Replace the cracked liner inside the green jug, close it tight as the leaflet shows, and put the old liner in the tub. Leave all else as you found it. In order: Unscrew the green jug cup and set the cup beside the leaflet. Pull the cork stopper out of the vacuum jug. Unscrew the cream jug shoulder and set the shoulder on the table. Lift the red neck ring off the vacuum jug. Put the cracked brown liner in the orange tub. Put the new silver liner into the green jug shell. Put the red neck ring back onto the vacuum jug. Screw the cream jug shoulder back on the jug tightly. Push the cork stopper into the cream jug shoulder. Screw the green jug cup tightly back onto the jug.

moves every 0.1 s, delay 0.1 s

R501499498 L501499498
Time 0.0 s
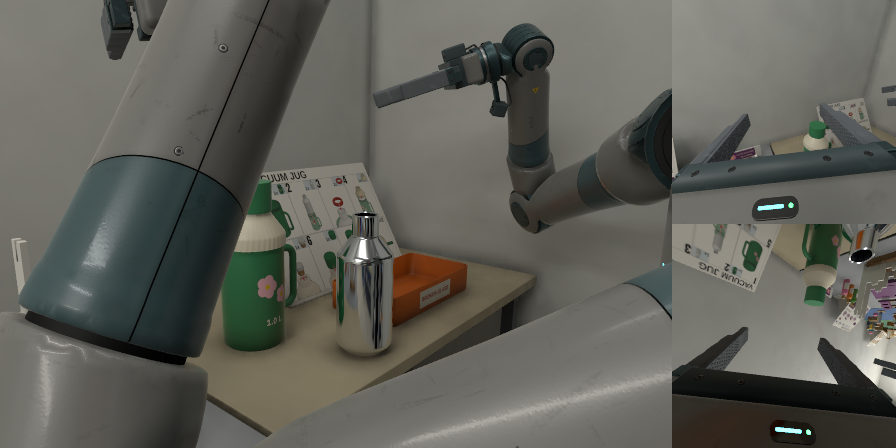C512 R515495480405531507494505400128e606546510 L459484388454509588588488547128e474550288

R501497498 L501497498
R501491498e499492500 L501491498e500493500
R501482499e499483500 L501482499e500484500
R501472499e499474501 L501472499e499475501
R501466499e500467502 L501466498e498469502
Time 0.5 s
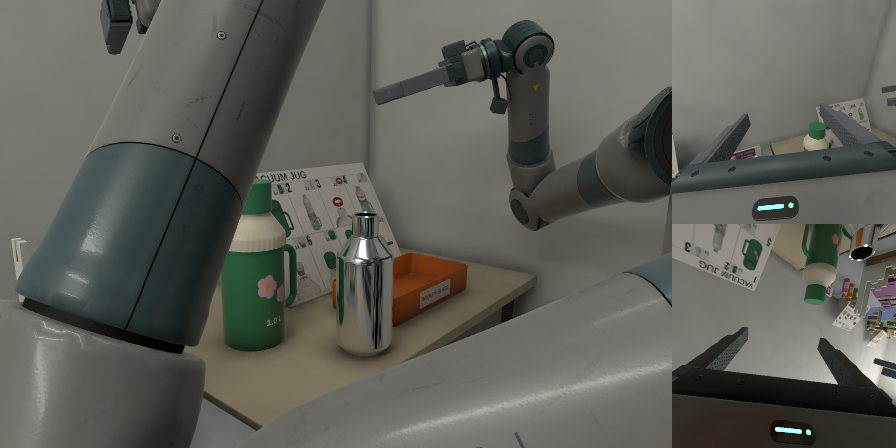C512 R515493480405531507494504400128e606544510 L459481388454509588588489547128e473548288

R501467498e500468501 L501467498e499470501
R501468498e500469500 L501469498e500471500
R501469498e499472499 L501471499e501472500
R501468499e499470500 L501469499e500471500
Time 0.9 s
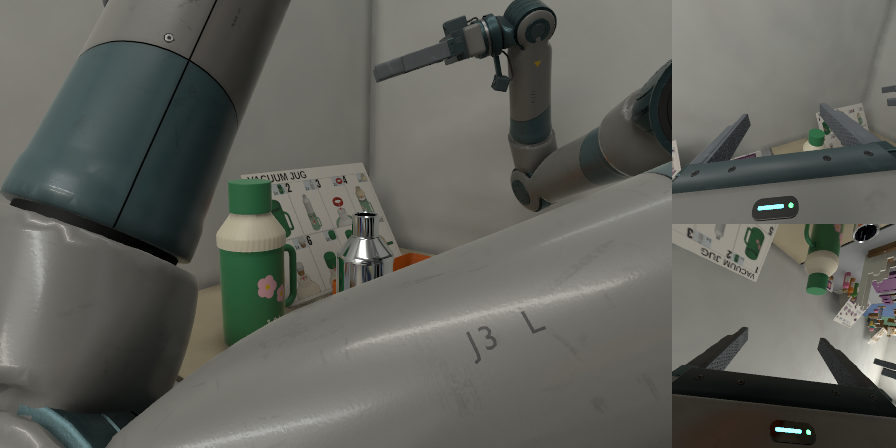C512 R515483480405531507495504400128e606533510 L459471388454509588588489547128e473538288

R501469499e499471500 L501469498e500472500
R501471499e499474499 L501471498e501474500
R501477498e499481496 L501477498e504479498
R501485498 Le504487498
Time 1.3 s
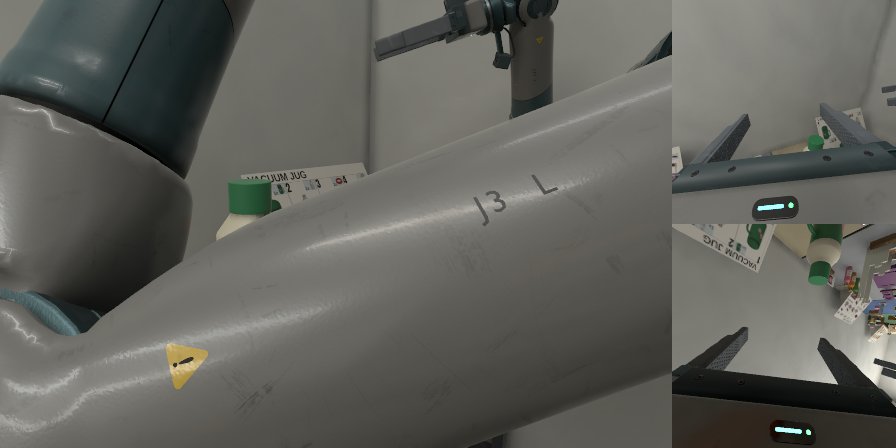C512 R515473480405531507495504400128e606524510 L459462388454509588588489547128e473528288

hold
hold
L500498499
hold
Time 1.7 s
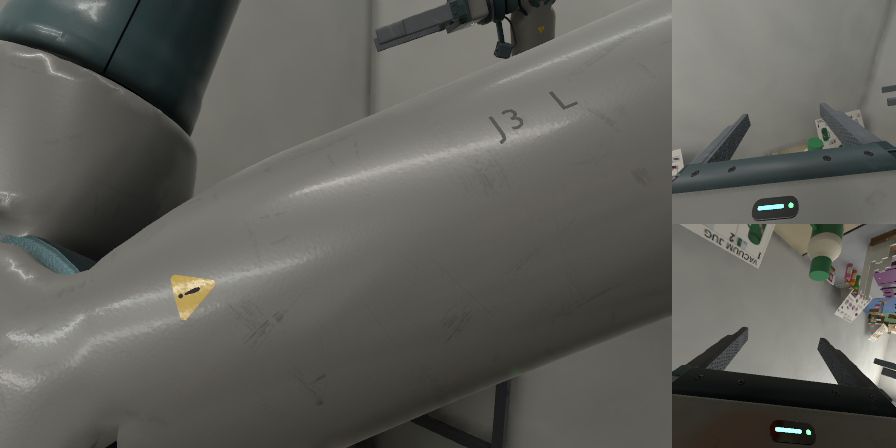C512 R515470480405531507495505400128e606521509 L459459388454509588588489547128e474525288

hold
L501498498
L501499498
L502507502
L503518507499501500500
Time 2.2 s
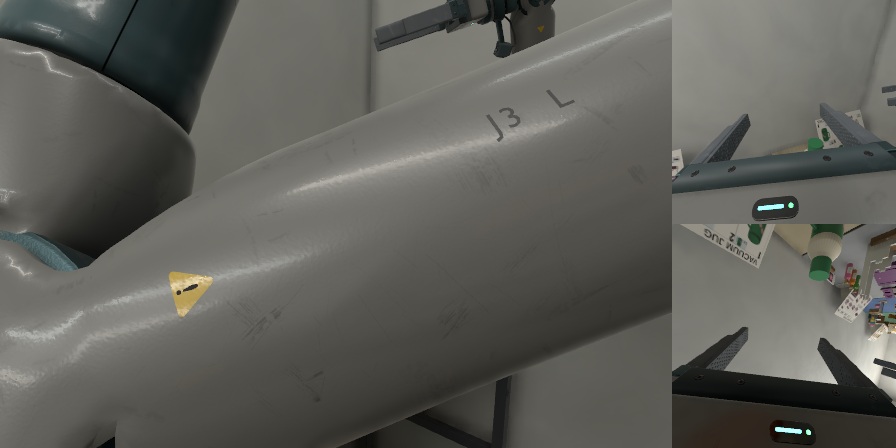C512 R515470480405531507495504400128e606521509 L459459388454509588588489547128e474525288

L505536514498502501500
L506551520498502501500
L507563525497503501500
L509569528497503501500
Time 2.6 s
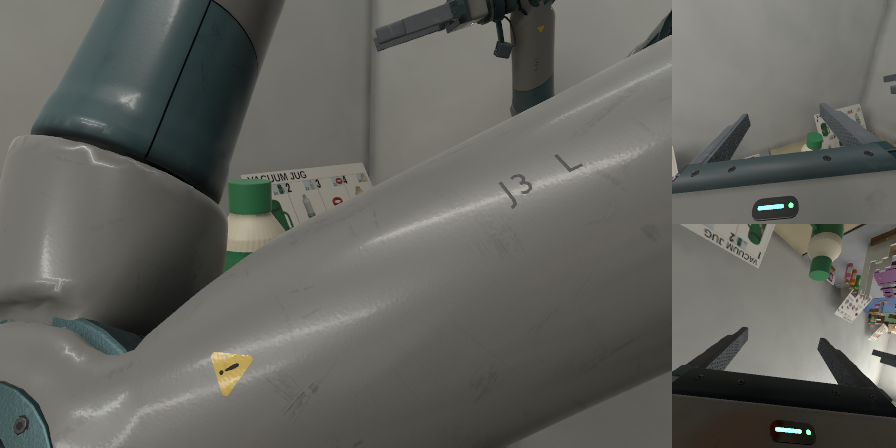C512 R515470480405531507495504400128e606521509 L460470393455510589588490546128e477532288

L509572530496503501500
L509573530497503501500e536548500
L509573530497503500500e536544499
L509573530497503500500
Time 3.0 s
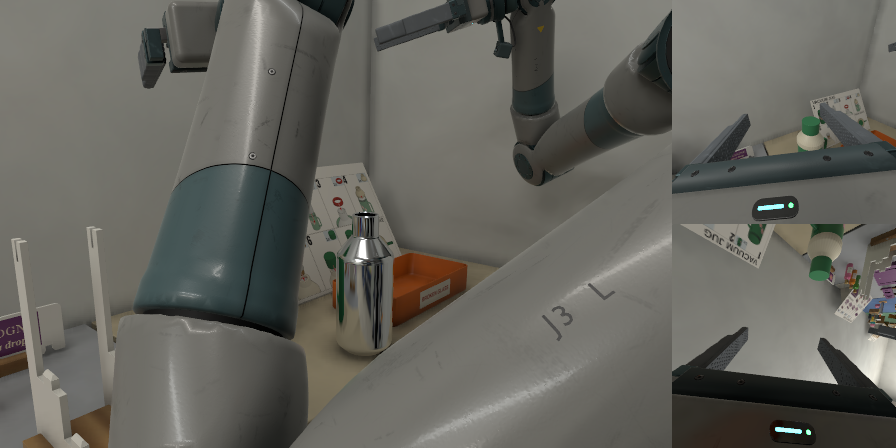C512 R515470480405531507494504400128e606521510 L462493403458513590590493543128e488549289

L509573529496503501500
L509574529496503501500
L509574529496503501500
L509573530497504501500e531526501
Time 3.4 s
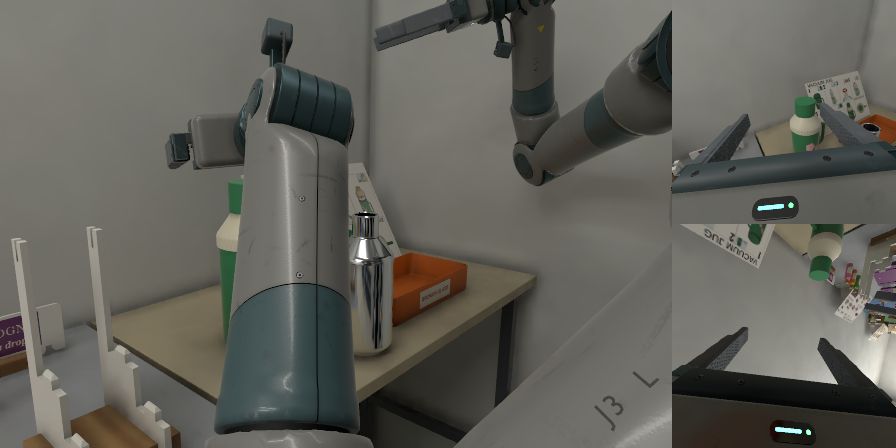C512 R515470480405531507494504400128e606521510 L465517413461517591591495540128e499561289

L509573530497504501500e528522502
L509573530497503501500e525519503
L509574530496503501500e523517506
L509573529496503501500e521515508
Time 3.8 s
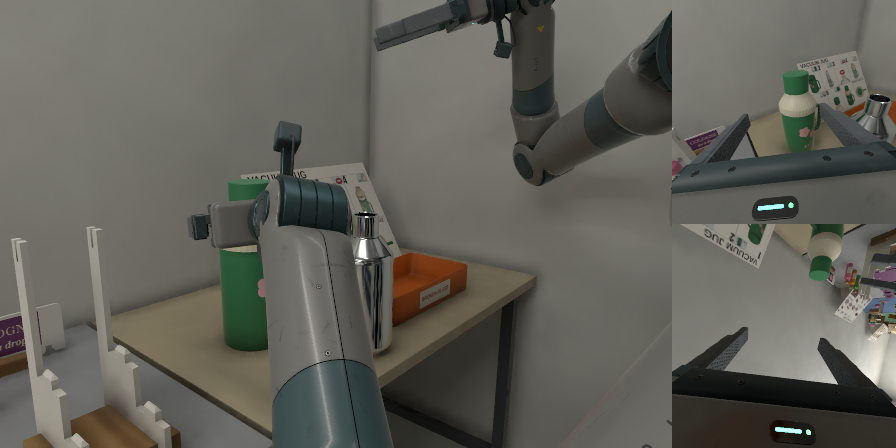C512 R515470480405531507494504400128e606521510 L467540423464520591593497537128e509569290

L509570528497503501500
L508565526497503500500e523515515
L507552521498503500500e521513516
L505537515498502500500e515509513
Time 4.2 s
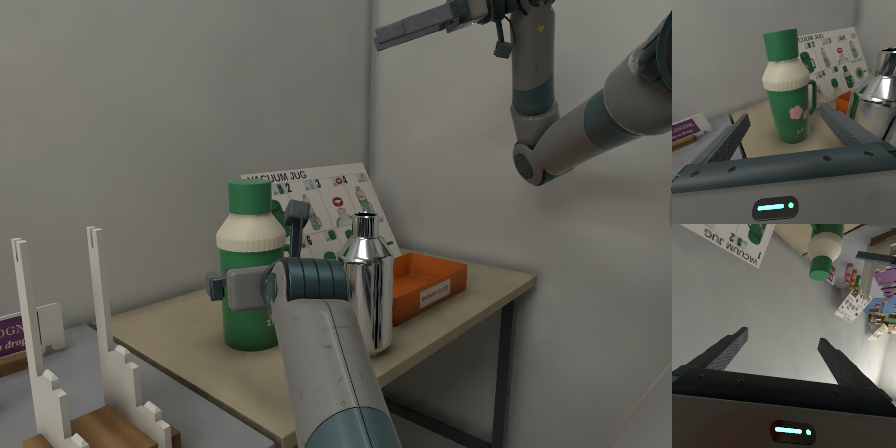C512 R515470480405531507494504400128e606521510 L469563432467523592594499534128e516574293

L503521507e507504507
L502510503
hold
hold
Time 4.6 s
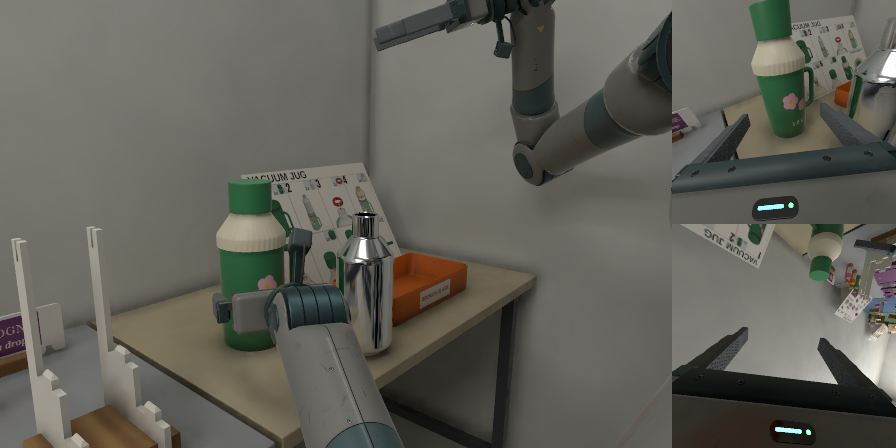C512 R515470480405531507494504400128e606521510 L470570435469524592595500532128e520576296

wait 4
L501498498
L501497497
hold
L501498498
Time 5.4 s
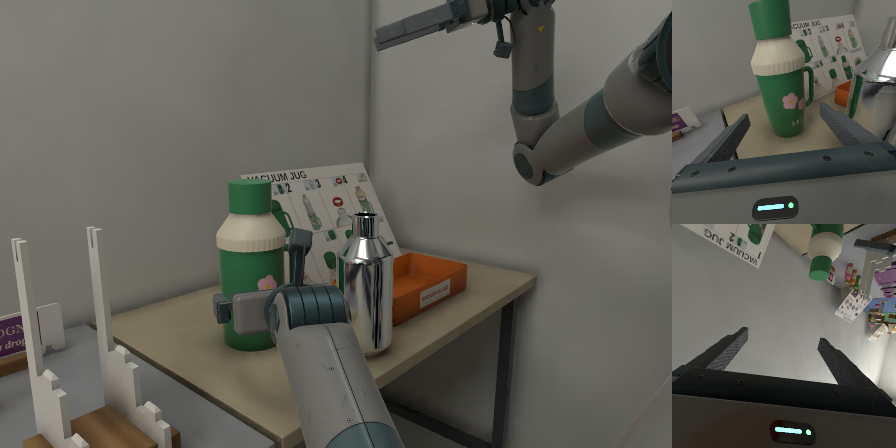C512 R515470480405531507495504400128e606521510 L470570435469524592595500532128e520576296

hold
hold
L498503510
L494508521
L489511536
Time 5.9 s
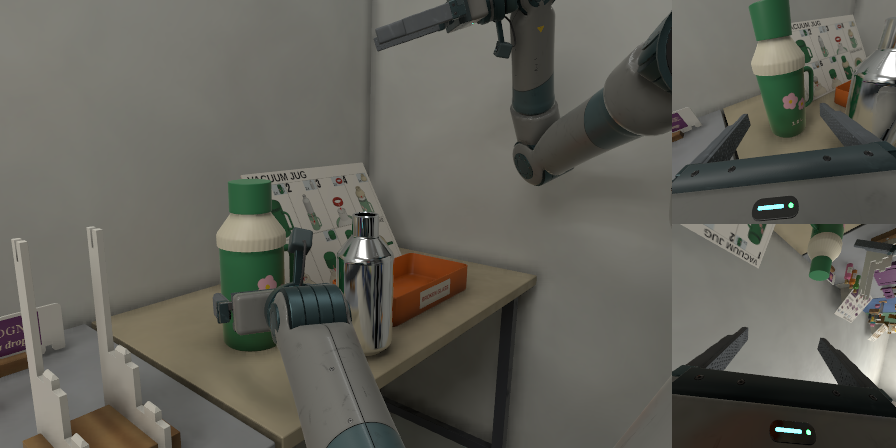C512 R515470480405531507495504400128e606521510 L470570435469524592595500532128e520576296

L486512546
L483512552
L483510553
L484508548
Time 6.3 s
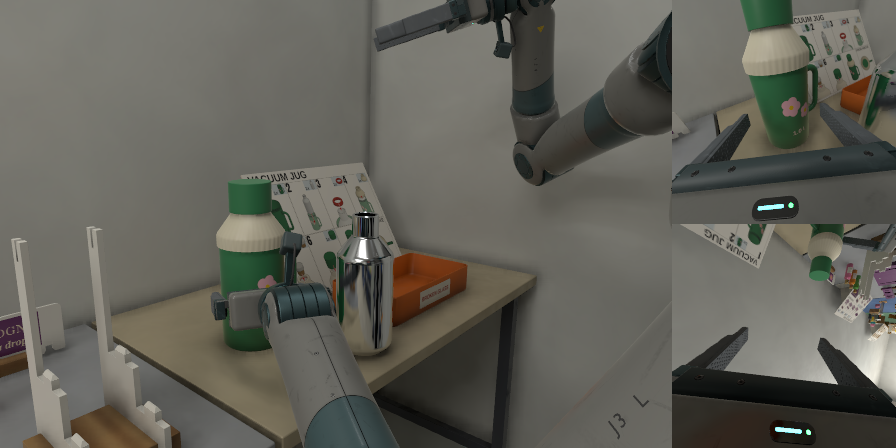C512 R515470480405531507494504400128e606521510 L466574449469524592595500532128e518574309

L487506541
L490503531e490484532
L492500523
L495499513
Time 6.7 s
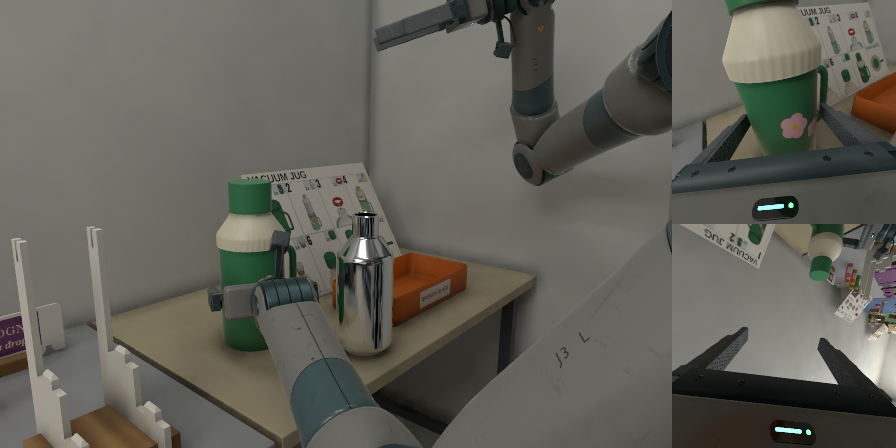C512 R515470480405531507494504400128e606521510 L461577463469524592595500532128e514569322

hold
hold
hold
L501499499500500501460
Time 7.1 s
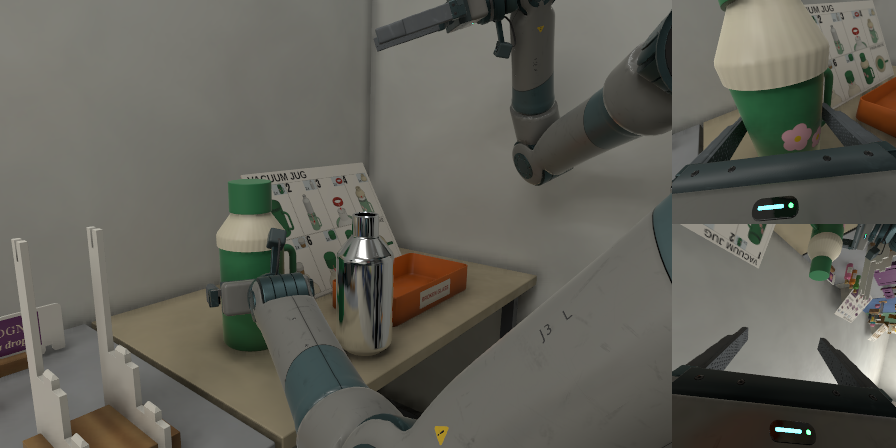C512 R515470480405531507494504400128e606521510 L460577467469524592595500532128e513567326

L501499499500500500460
L501499499500500500460
L501499499500500500490
L501499499500500500490
L501499499500500500490
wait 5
R499499497499499500500
R498499495498498500500
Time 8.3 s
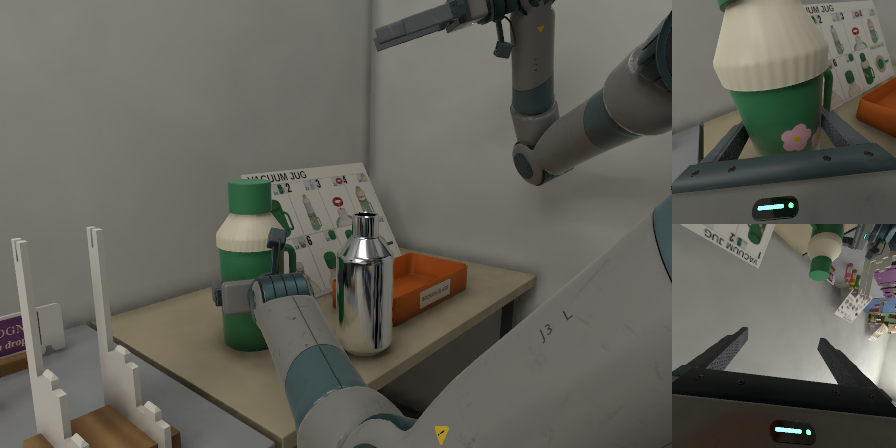C512 R515470480405531507495504400128e606521510 L460577467469524592595500532109e513567326

R495499492496497500500e498501499
R492499489494495500500e498500499
R490499485491494499500e496499500
R488498482488492499500e495500500
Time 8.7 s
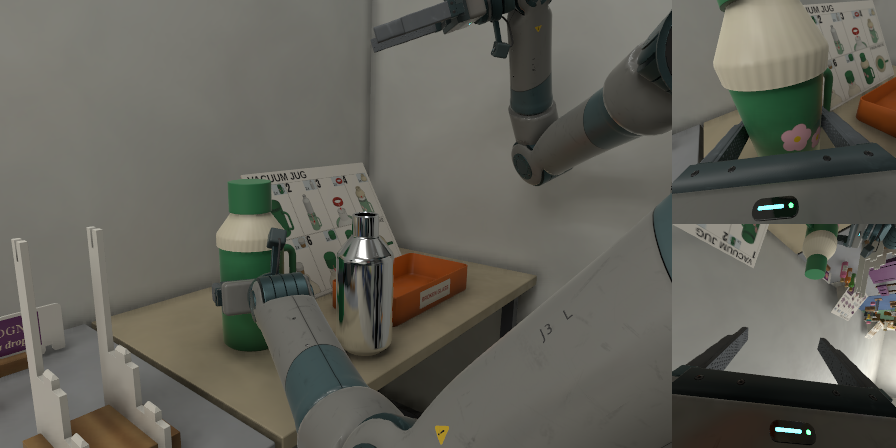C512 R514470478405532503497501400128e605521510 L460577467469524592595500532109e513567326

R486498478485491499500e494499500
R484497475482489499500e493500499
R482496473479488498500e493499500
R481494471477487497500e492499500
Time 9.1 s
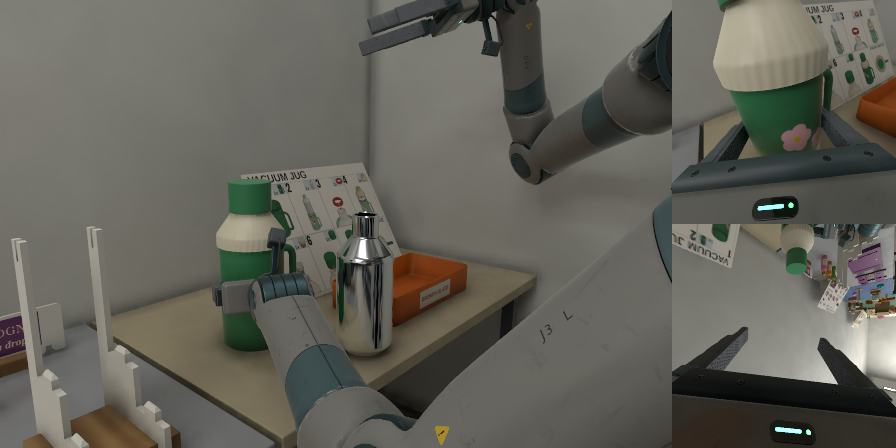C512 R509470472406532489506486401128e604520510 L460577467469524592595500532109e513567326

R480491470474487497500e491498500
R480488470470487496500e491498500
R479485471466486495500e490499500
R479481473463487494500e489498500
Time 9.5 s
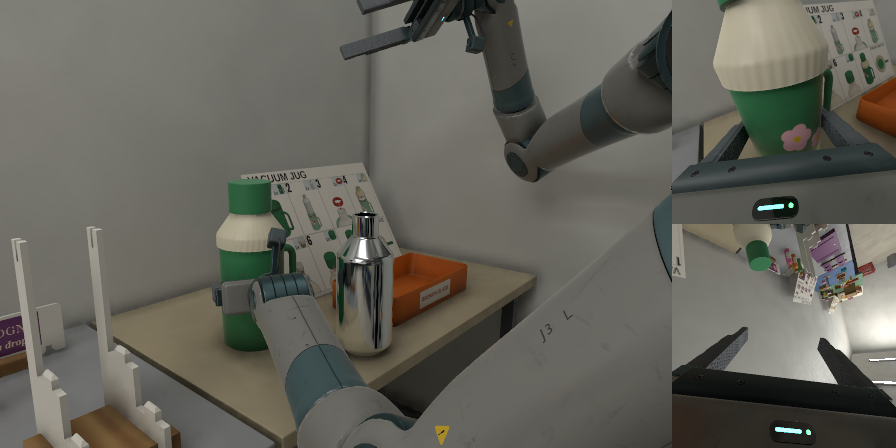C512 R503468463410530467519459411128e601519510 L460577467469524592595500532109e513567326

R477477477460487493500e489498500
R475473482457488492500e489496500
R472470489454490490500e488496500
R468467498451491489500e488495500
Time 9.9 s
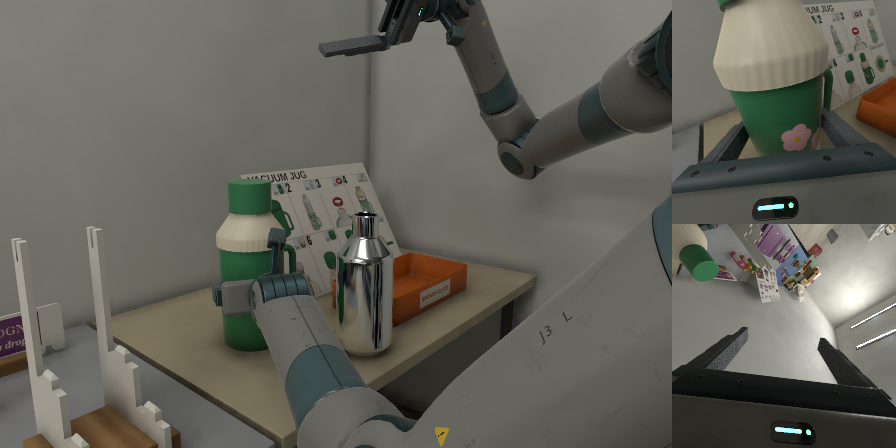C512 R495462456419518444525425439128e598517510 L460577467469524592595500532109e513567326

R463466509448493487500e486497499
R457467522445495486500e486496499
R450470536442498484500e485495499
R445476549441500483500e487494500
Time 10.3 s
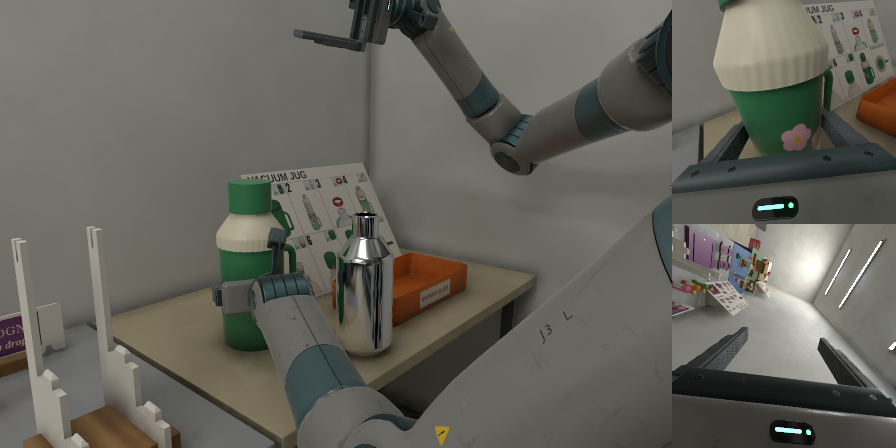C512 R484452457426494433516402491128e594515510 L460577467469524592595500532109e513567326

R443481551441500482500e485494499
R448485535443498483500e481495498
R454486507447493484500e474498495
R459489483449489485500e470500493
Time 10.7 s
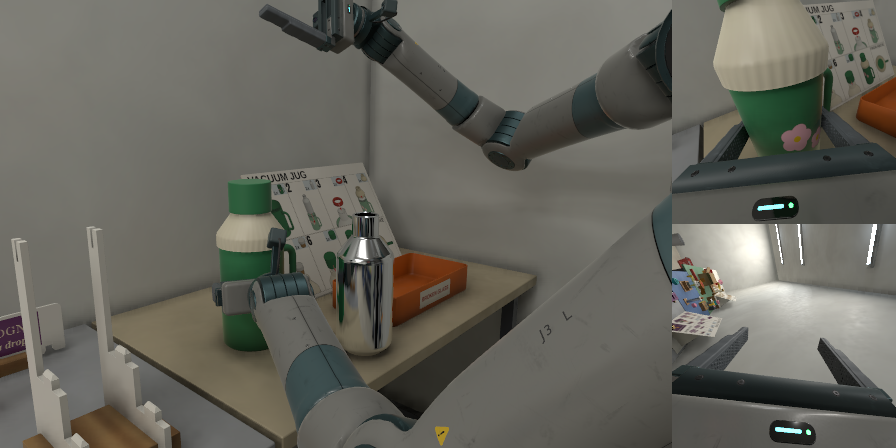C512 R467445471423469444496415553128e589513510 L460577467469524592595500532109e513567326

R460494468451487484500e468499492
R458504462452487480500
R455515460453487476500
R453526459455489473500
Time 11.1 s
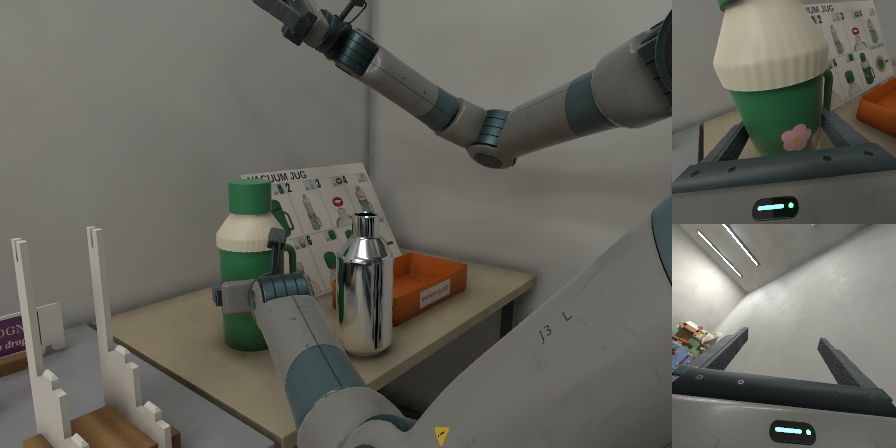C512 R453443465423455456475458587128e580512508 L460577467469524592595500532109e513567326

R454531460459493471500e466491490
R459533464466498471500e469488491
R466535468474502471500e471483492
R473541469481504470500e475480494
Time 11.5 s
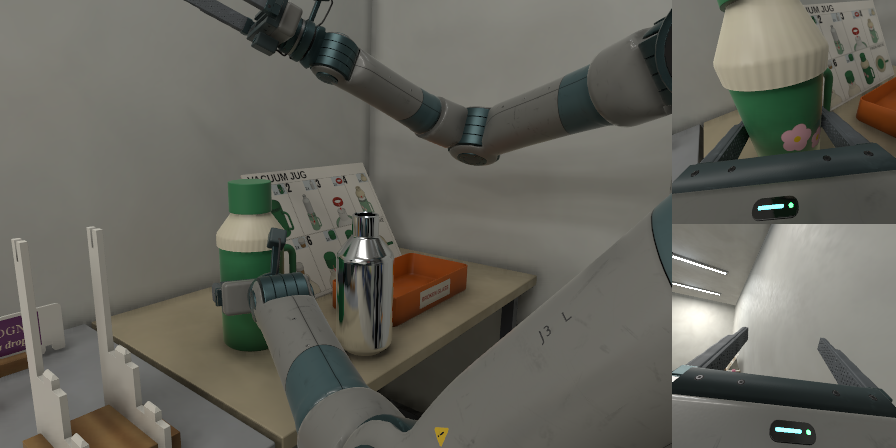C512 R438451453414461468461512591128e569510505 L460577467469524592595500532109e513567326

R480547468486505468500e477477495
R487552470489506466500e478475495
R494549479490507465500e478474494
R501538490489508466500e481474495
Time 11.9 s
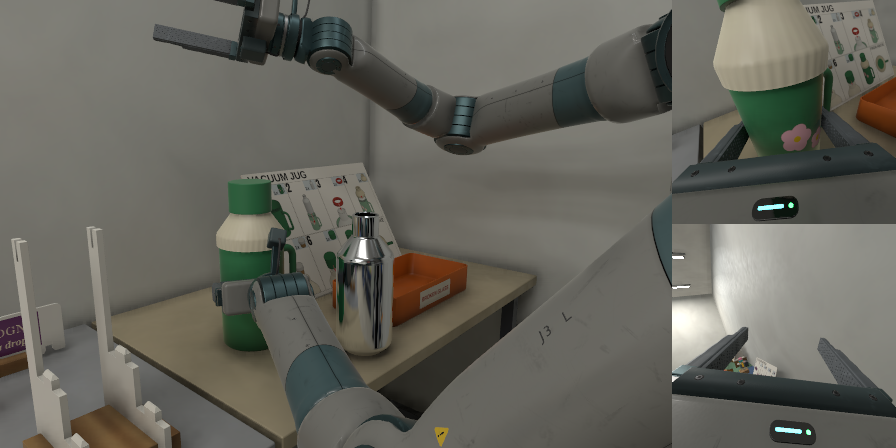C512 R430465444403487478475541588128e561505503 L460577467469524592595500532109e513567326

R509526499489508467500e484474496
R517519501489506467500e487475497
R526516498490503467500e486475495
R535516491492500466500e488476496
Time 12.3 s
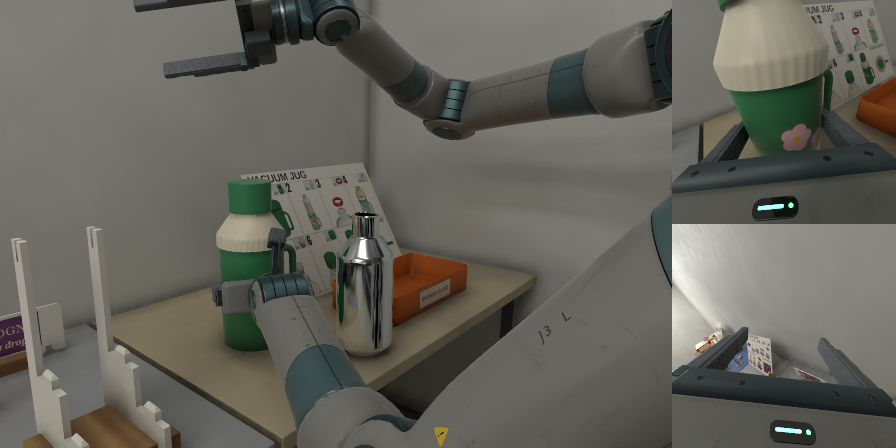C512 R431476442403520486500556583128e556497501 L460577467469524592595500532109e513567326

R544515485494498466500e489476496
R552512480497495467500e487476494
R560510477498492467500e488477494
R566507476500489468500e489478494
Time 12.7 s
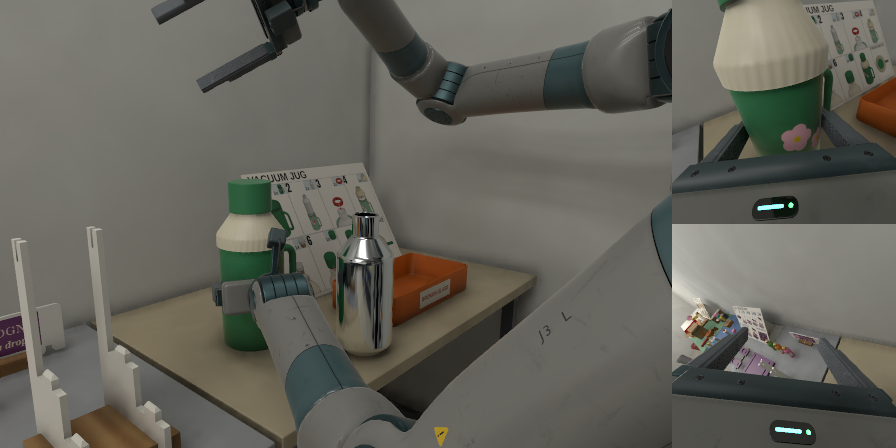C512 R444481440416552483521559578128e553489500 L460577467469524592595500532109e513567326

R570505478500488467500e489477494
R562508484497496465500e488475492 Le499495501
R540517493492509465500e487477491
R515523502489523468500e485479489
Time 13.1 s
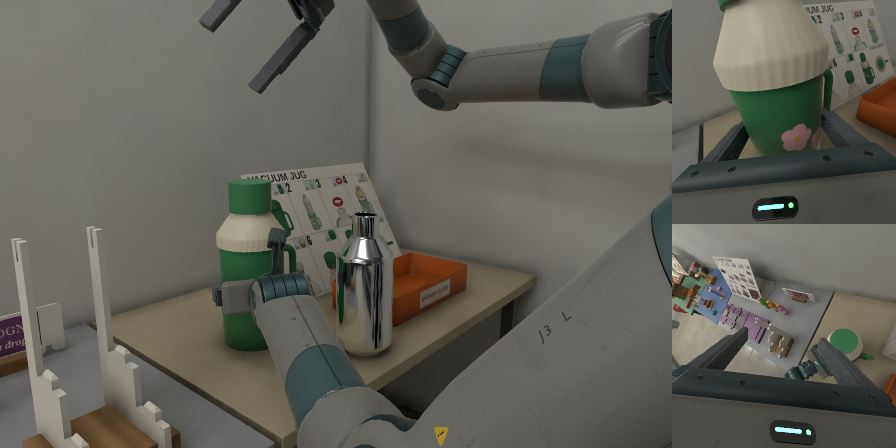C512 R464483433441577475532550581128e550482499 L460577467469524592595500532109e513567326

R498527509489532472500e487483490
R492527513491536476500e489484491
R491526515492537478500e491484492
R492523516494536480500e490485491
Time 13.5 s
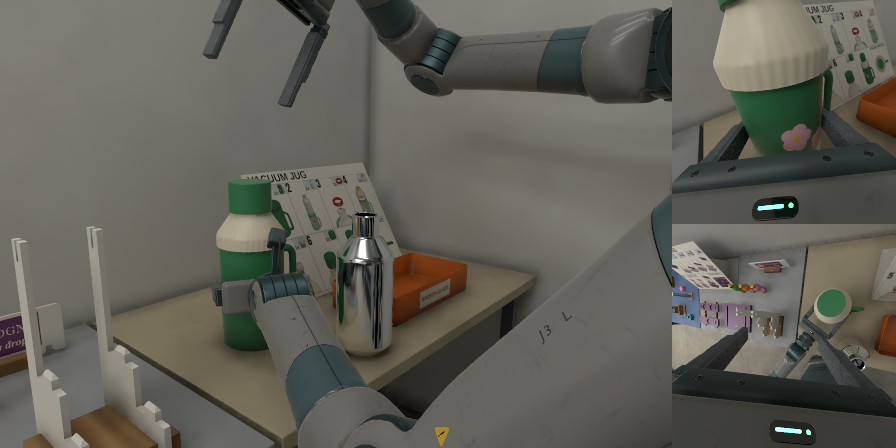C512 R467492435463590479568542560128e546476496 L460577467469524592595500532109e513567326

R493522517495536482500e490486491
R493520518497535484500e492486492
R494518518498534485500e492487492
R496516518499533487500e492487492
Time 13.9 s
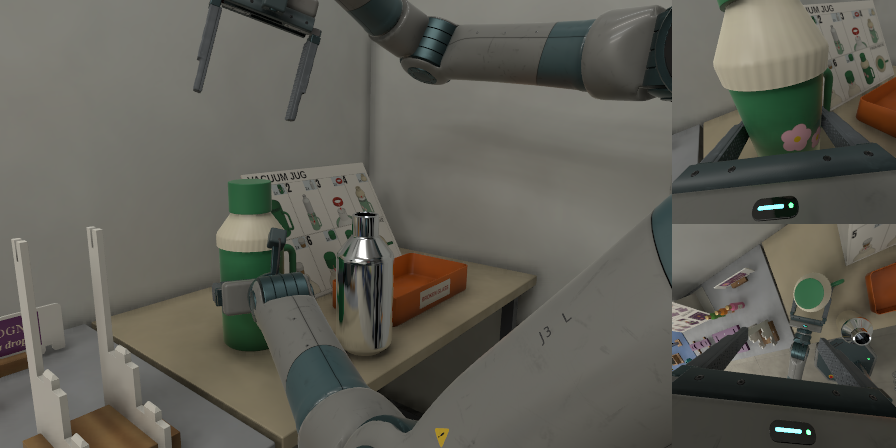C512 R464499441476596485593527526128e544471493 L460577467469524592595500532109e513567326

R497514518500532488500e494488493
R498513518501530489500e494489493
R499511518501529490500e494490493
R499509517502527492500e493492493
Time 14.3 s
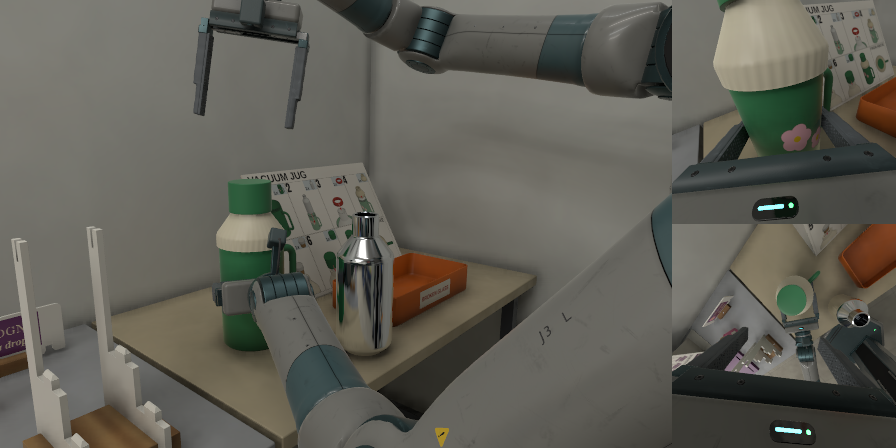C512 R463504447486599491599513491128e542467491 L460577467469524592595500532109e513567326

R500508516502525493500e495491494
R500506515502523494500e494493494
R500505514502521494500e497493495
R501504513502518495500e496494495
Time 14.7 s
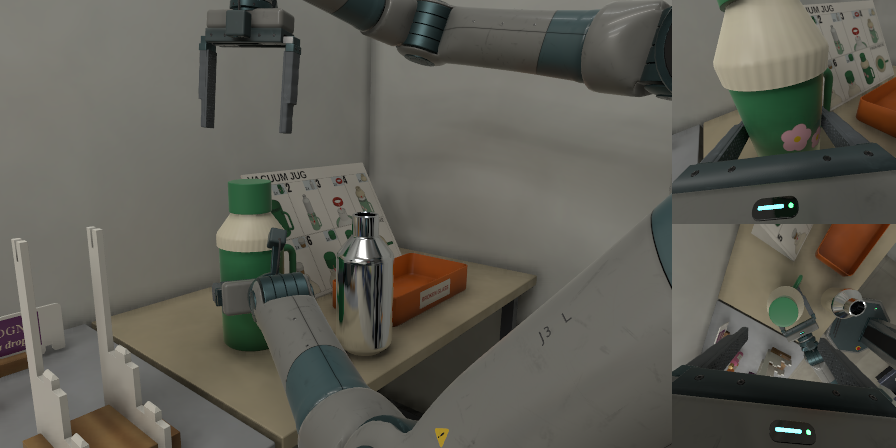C512 R462508453493600495593504463128e541464490 L460577467469524592595500532109e513567326

R501503512502516496500e495495495
R501502510502514497500e497495496
R501501508502512498500
R501501505502509498500
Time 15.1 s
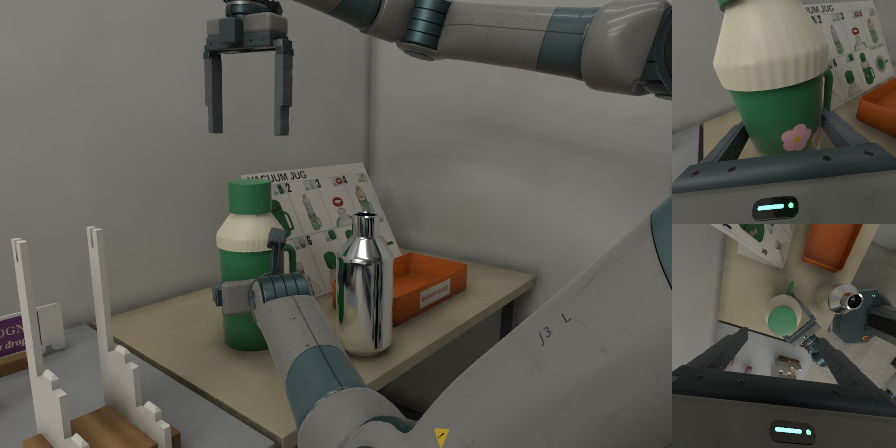C512 R462509457498600498584501446128e541462489 L460577467469524592595500532109e513567326

R501500503501507498500
R501499502501504499500
hold
hold
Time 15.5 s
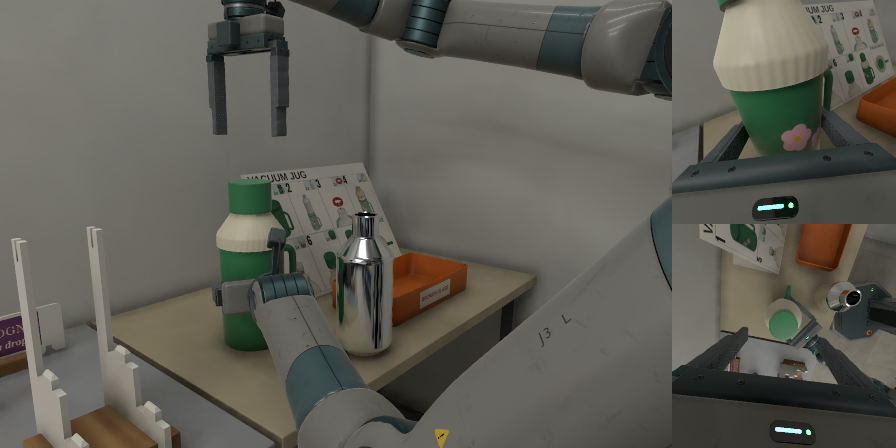C512 R462509459500600499579500439128e540461488 L460577467469524592595500532109e513567326

R501499499
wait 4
R501498497
R502498497
hold
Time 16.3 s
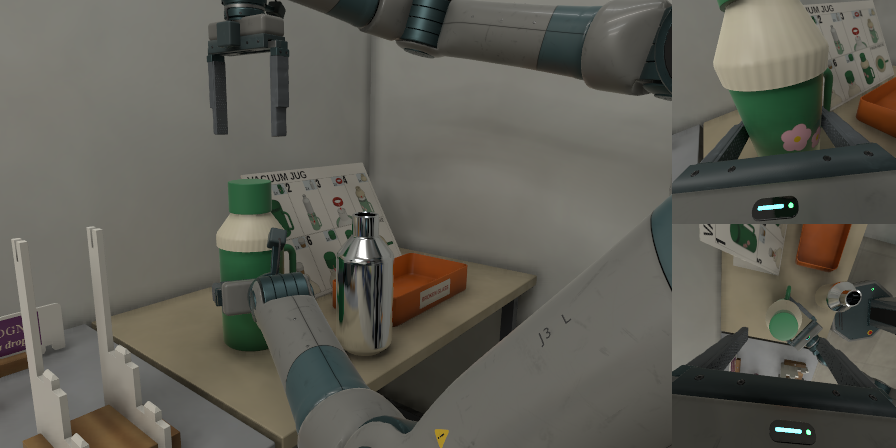C512 R462509459500600500579500438128e540461488 L460577467469524592595500532109e513567326

hold
hold
R500510498
R500522499
R500535499
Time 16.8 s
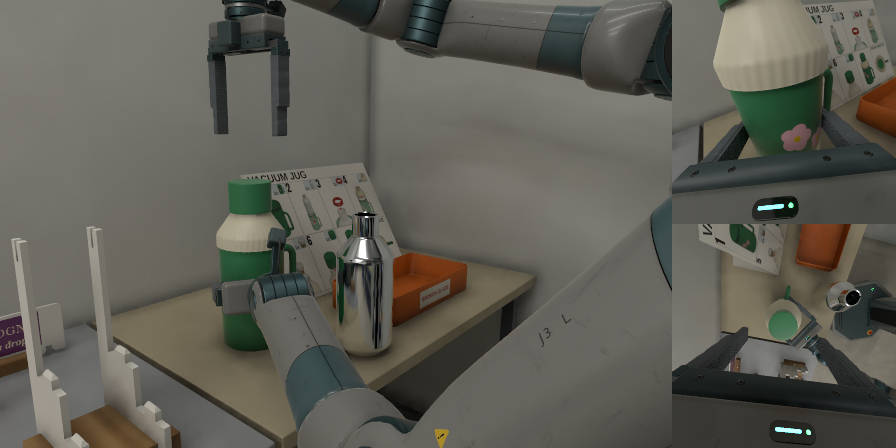C512 R462510459500600500579500438128e540461489 L460577467469524592595500532109e513567326

R500543500e499521504
R500547499500501500500
R500548499
R500545499
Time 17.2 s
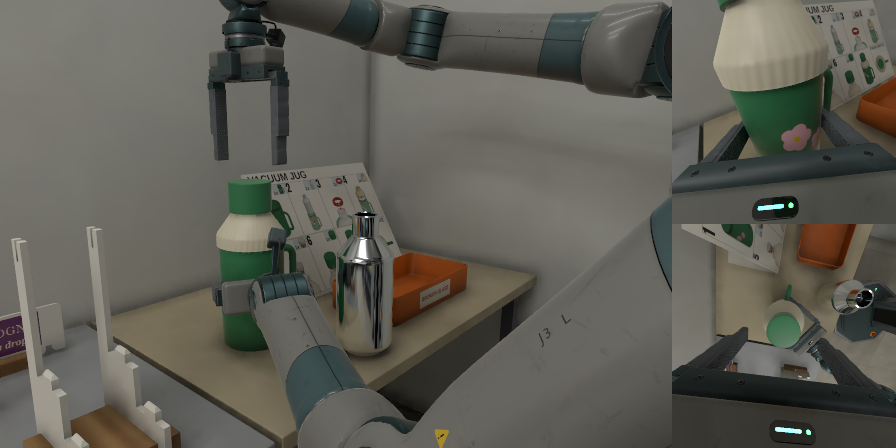C512 R462522459500600500579500438128e540467490 L460577467469524592595500532109e513567326

R501542499500500500461
R501533499
R501524499
R501514498
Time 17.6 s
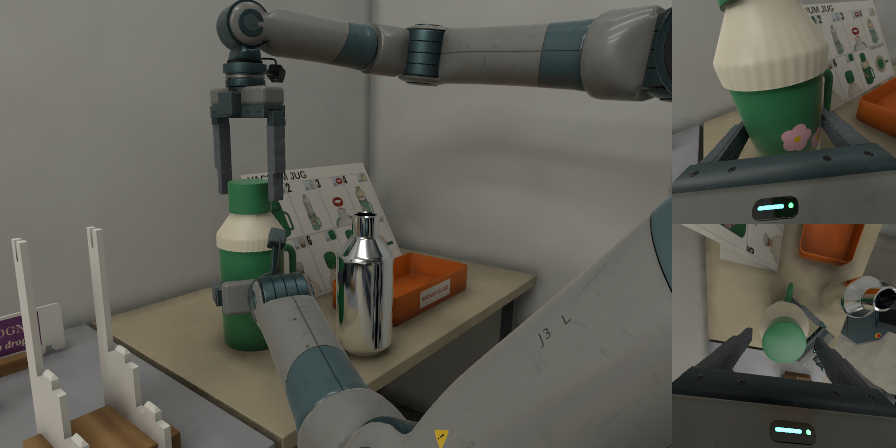C512 R462536459500600500578500438098e541474491 L460577467469524592595500532109e513567326

hold
hold
hold
R501499499500500500460
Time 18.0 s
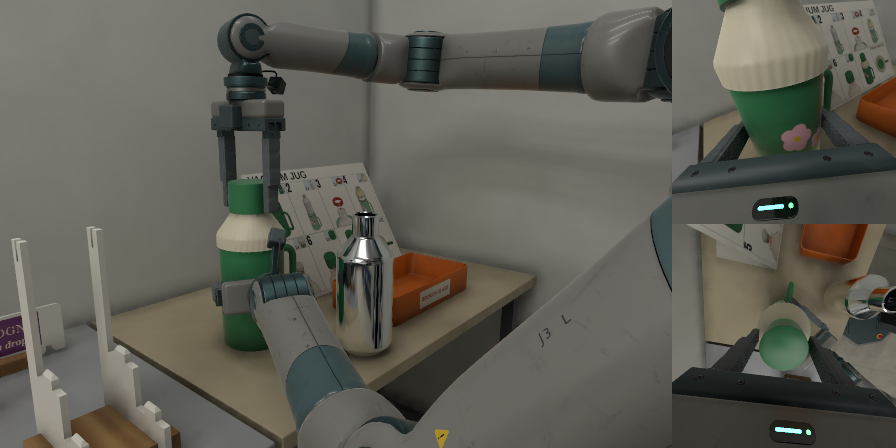C512 R462540459500600500578500438089e541477492 L460577467469524592595500532109e513567326

R501499499500500500460
R501499499500500500460
R501499498500500500490
R501499499500500500490
